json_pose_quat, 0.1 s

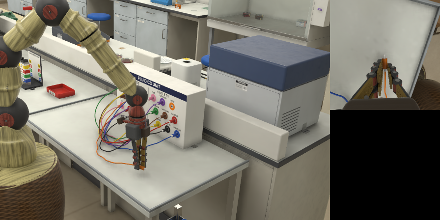R 399 -290 55, 1 -6 -100, -96 -27 0, 12. Base. Camera -499 -1369 889, 63 67 -39, 74 -67 4
{"arm": {"position": [0.399, -0.290, 0.055], "rotation": [0.019, 0.798, -0.602, 0.023], "gripper": 0.012}, "base": [0.000, 0.000, 0.000]}

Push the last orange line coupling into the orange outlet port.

{"arm": {"position": [0.430, -0.269, 0.087], "rotation": [0.017, 0.852, -0.523, 0.025], "gripper": 0.000}}
